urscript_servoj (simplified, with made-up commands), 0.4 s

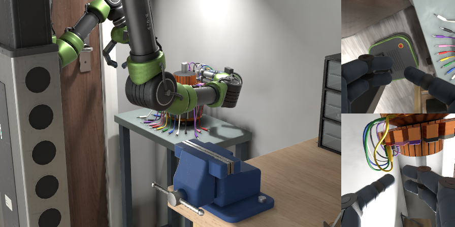R joints -13 4 78 -78 29 -10, 571 83 192, 14 99 3, -99 14 7, 11, tips 0 -13 144, 12 14 146, -12 15 146. L joints 16 -15 140 21 -103 145, 334 272 209, -18 8 -98, 86 -47 -19, 13, tips 0 16 130, 12 -14 131, -12 -14 131. Torso joints 665. Base. Camera -619 -1354 672, 55 77 -32, 81 -59 -1
right: servoj([-0.2348, 0.0754, 1.3529, -1.3553, 0.5087, -0.1805])
right: rq_move(233)
right: set_thumb([0.000, -0.013, 0.144])
right: set_index([0.012, 0.014, 0.146])
right: set_middle([-0.012, 0.015, 0.146])
left: servoj([0.2795, -0.2631, 2.4500, 0.3630, -1.8019, 2.5245])
left: rq_move(228)
left: set_thumb([0.000, 0.016, 0.130])
left: set_index([0.012, -0.014, 0.131])
left: set_middle([-0.012, -0.014, 0.131])
set_torso([0.665])
set_base([0.000, 0.000, 0.0000])

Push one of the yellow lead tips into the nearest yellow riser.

right: servoj([-0.2608, 0.1120, 1.3041, -1.4388, 0.4652, -0.0914])
right: rq_move(221)
right: set_thumb([0.000, -0.018, 0.146])
right: set_index([0.012, 0.016, 0.147])
right: set_middle([-0.012, 0.016, 0.147])
left: set_index([0.012, -0.015, 0.131])
left: set_middle([-0.012, -0.015, 0.131])
set_base([0.000, 0.000, -0.0001])
